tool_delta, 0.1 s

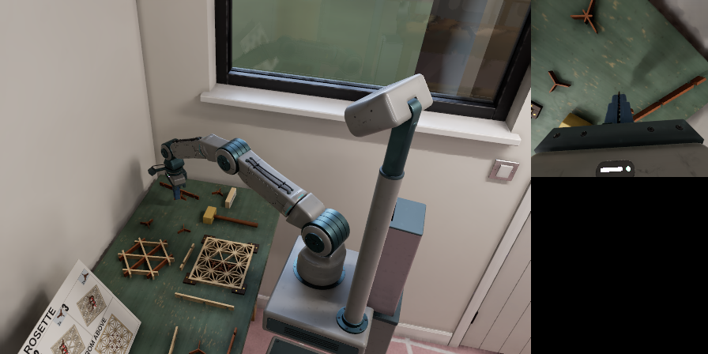R -309 1149 1400, 0 100 -1, -50 1 87, 2. Base. Camera 2064, 3 59 80, 100 -5 0

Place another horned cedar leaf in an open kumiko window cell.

R496473493500499502498 B500500500
